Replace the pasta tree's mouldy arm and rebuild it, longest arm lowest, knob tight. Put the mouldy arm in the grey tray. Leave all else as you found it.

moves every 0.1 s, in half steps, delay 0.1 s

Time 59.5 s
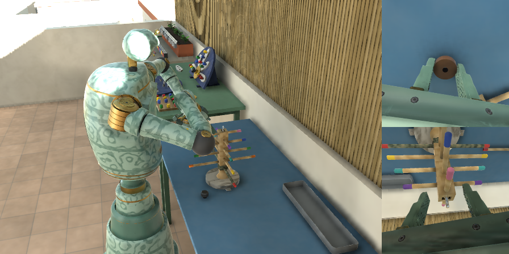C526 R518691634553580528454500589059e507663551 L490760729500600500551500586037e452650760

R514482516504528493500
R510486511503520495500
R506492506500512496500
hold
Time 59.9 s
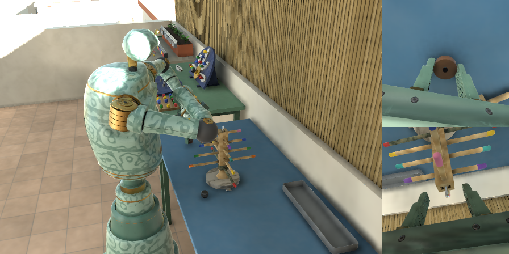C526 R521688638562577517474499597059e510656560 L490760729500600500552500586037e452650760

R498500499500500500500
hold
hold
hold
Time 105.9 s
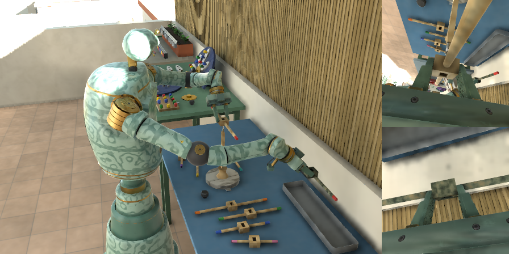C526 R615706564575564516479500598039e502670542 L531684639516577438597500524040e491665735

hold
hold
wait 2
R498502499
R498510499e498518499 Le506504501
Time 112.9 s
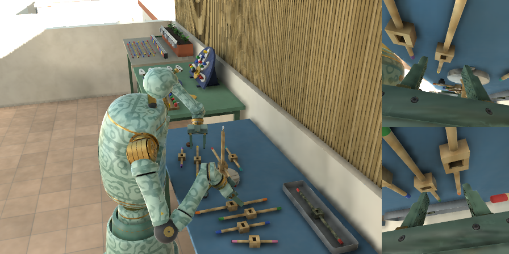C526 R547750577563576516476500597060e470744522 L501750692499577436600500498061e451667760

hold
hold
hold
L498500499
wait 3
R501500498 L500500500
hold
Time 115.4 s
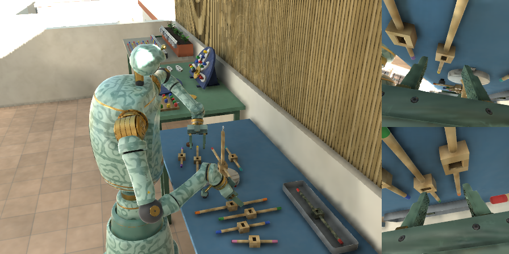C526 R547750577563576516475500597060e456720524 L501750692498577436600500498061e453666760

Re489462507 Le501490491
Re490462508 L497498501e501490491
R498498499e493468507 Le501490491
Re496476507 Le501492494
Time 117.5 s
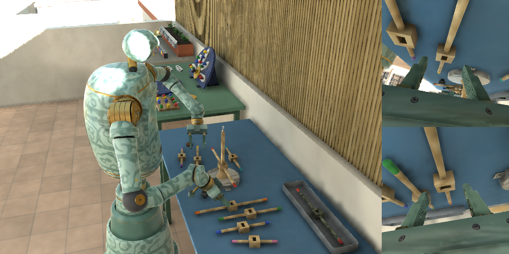C526 R533753580561577519471500596060e443708524 L501750692499577436600500498061e453663757

R532542508500502500500
R528536508
R516520505
hold
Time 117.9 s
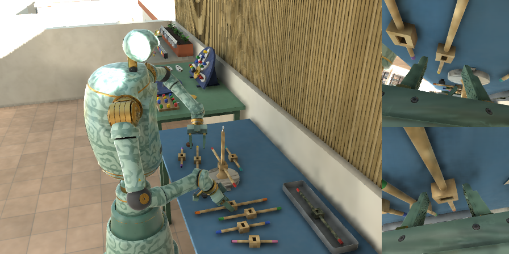C526 R539761581562577516475500597060e446710530 L501750692499577436600500498061e453663757

hold
R500498500500500500487
hold
hold
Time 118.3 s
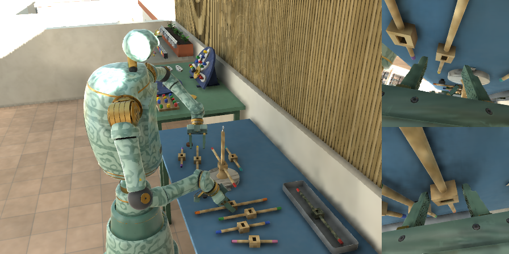C526 R539762581562577516475500597047e447711531 L501750692499577436600500498061e453663757

hold
R500500500500500500460
R500500500500500500460
R498500499500500500490
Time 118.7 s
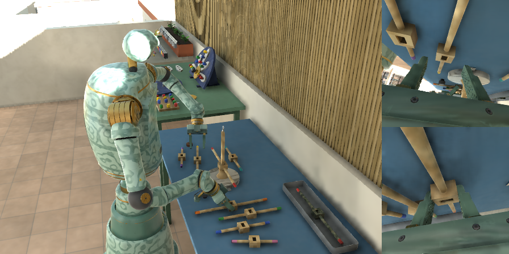C526 R539762582562577516474500597039e447711531 L501750692499577436600500498061e453663757

R498500499500500500490
R500500500500500500490
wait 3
R500494500
R500472500
R499444502
R498418508500498500500e510486487
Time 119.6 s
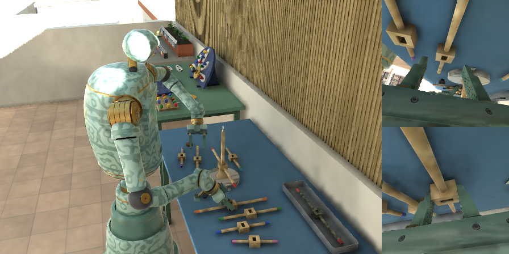C526 R539760582562577516475500597039e447710530 L501750692499577436600500498061e453663757

R498402515500494500500
R499398525500490500500
R496400533500488500500
R497398536501488498500
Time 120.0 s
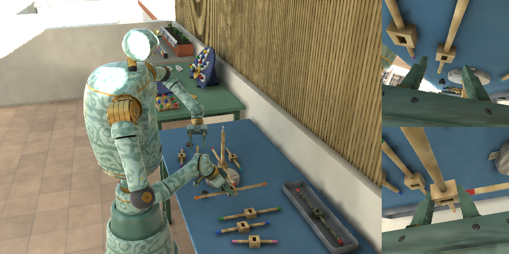C526 R539740585561577519471500596039e450708528 L501750692499577436600500498061e453662757

R496398537500486500500
R497400536500486500500
R499398537500486500500
R497398536498488499500
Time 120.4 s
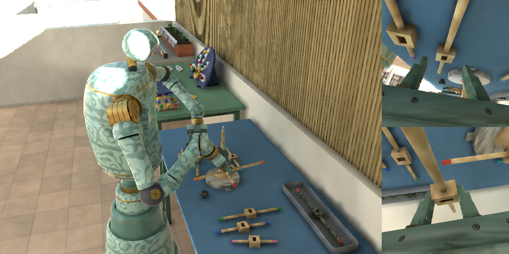C526 R538719593559577525462500592039e459707532 L501750692499577436600500498061e453662757

R496396537498488499500
R495400542501488498500
R495404551501492498500
R495416562
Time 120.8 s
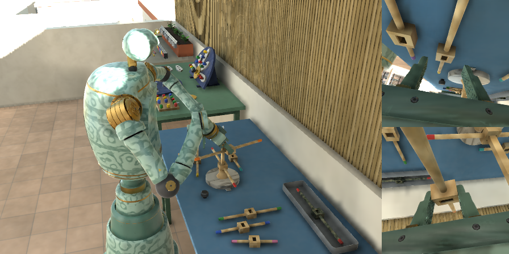C526 R537697601557577530454500589039e474702539 L501750692499577436600500498061e453662757

R493428576500504500500
R490450588500510500500e573442561
R489472594501518498500e572428551
R487494593501524498500e560432556
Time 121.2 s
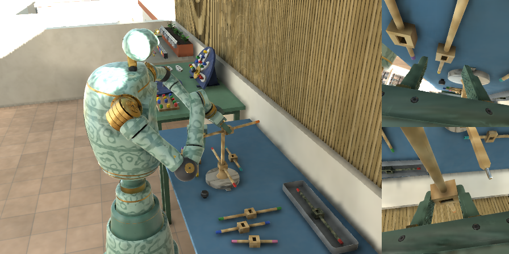C526 R535682617557577528456500590039e491691551 L501750692499577436600500498061e453662757

R488510589501526498500e544440562
R490516574503522499500e524460560
R492516551502516501500e507484549
R494510525502508501500
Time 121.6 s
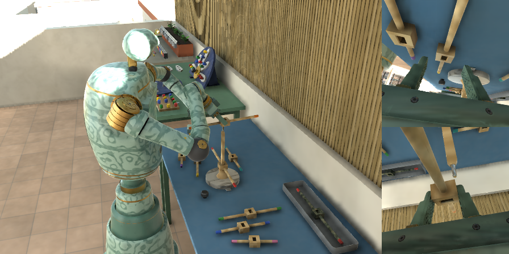C526 R533683636562576517473501596039e501678564 L501750692499577436600500498061e453662757

R499502506
hold
hold
R498520503499500502500 L498516487
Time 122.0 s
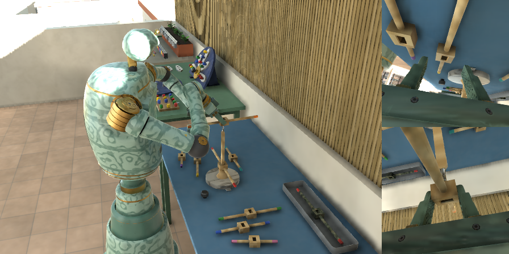C526 R533684639562577516476500597039e501678568 L501750692499577436600500498061e453662757

R497542505500500504500 L498532473500498500500
R496554502 L500540465
R498560499 L500540465500498500500
R498570499 L498538468
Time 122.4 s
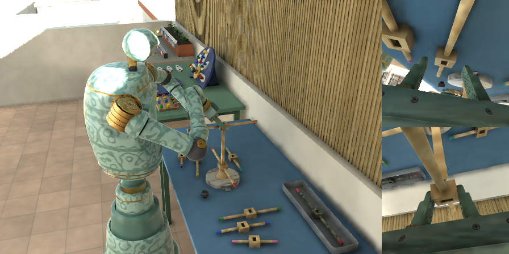C526 R532692640561578515476500597039e499681567 L501756687499577436600500499061e455668755

R498578499499500502500 L497530475500498500487
R500590500 L499518486
R497596501e482524480 L500506496500500500460
R497600501e484520481 L500500500500500500460
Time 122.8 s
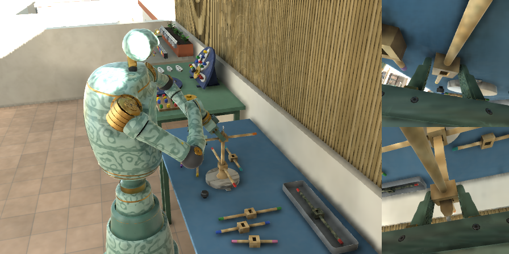C526 R533709640561578515476500597039e495688563 L501762682500576436600500500048e457674751

R496598500502500501500e483520485 L500498500500500500490
R496590500e484518492 L500498500500500500490
R497574501e486514496 L499500502500500500490
R497552501e491510499
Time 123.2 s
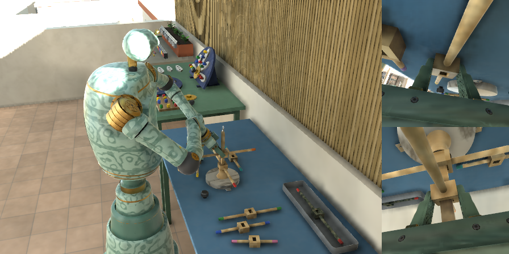C526 R533730640561578515476500597039e491692560 L501762682500576436600500500040e457674751

R497534501500500500521e494506501 L498496499
R497516501 L500480500
L500464500
L502454497
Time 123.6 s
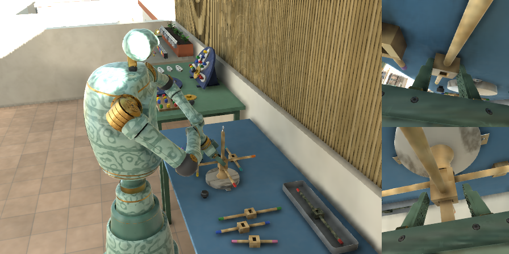C526 R532738640561578515476500597060e490694560 L501761682500577436600500500040e457673752

L505446496
L509440494500498500500
R497496498 L510436492
R483476494 L513434490500498500500
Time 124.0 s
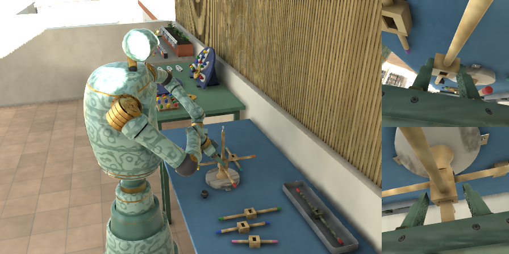C526 R532738640561578515476500597060e490694560 L502749681500577436600500501040e456666755

R467456489 L515434488500496500500
R464450478 L516434486498496499500
R472460466 L518434485498496499500
R494486440e497494444 L519436484500496500500
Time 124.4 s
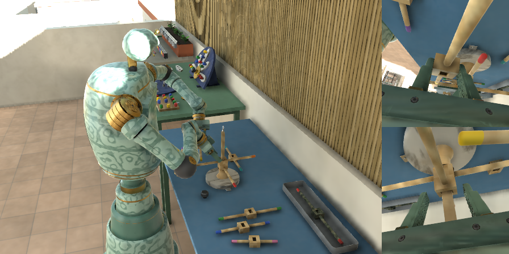C526 R527731637561578515476500597060e488695557 L505735679502577436600500503040e455660757

R517510419e498482419 L518436485500494500500
R530524406e494478407 L518436485
R533528401e488474406 L518436485500496500500
R534530399500502500500e482470407 L518436485500494500500
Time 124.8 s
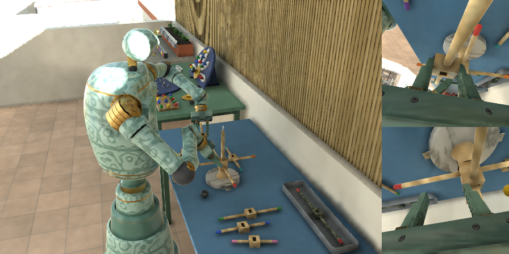C526 R529731622561578515476500597060e487692541 L509721676504577436600500507040e456656758

R535528402e478468414 L518436485
R532528402e475468422 L519436484498496499500
R533530401e472466427 L520438482497494501500
R535530402501500498500e470466435 L521440478
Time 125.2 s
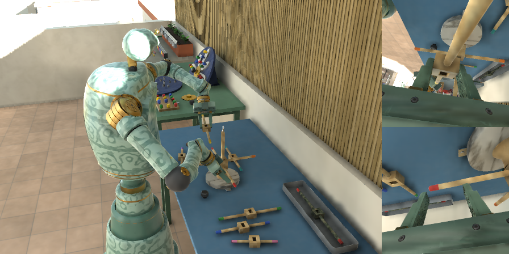C526 R536738600561577515476500597060e482686523 L513707673507577436599500510040e458653758

R535528402 L520440475500496500500
R532532402 L523442470500494500500
R530534408 L524448465498494499500
R523534428 L525454459498494499500
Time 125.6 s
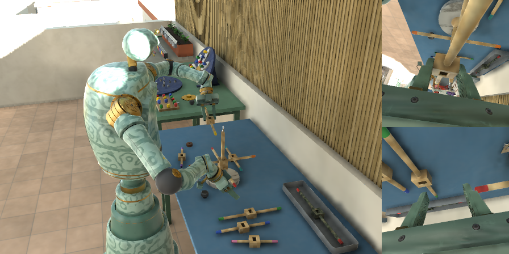C526 R544744578562577515476500597060e476679510 L518695668509577437599500514040e464653756

R516526451 L527462453500494500500
R509514475 L527468448500494500500e557504472
L527474444500494500500
L526482443498494499500
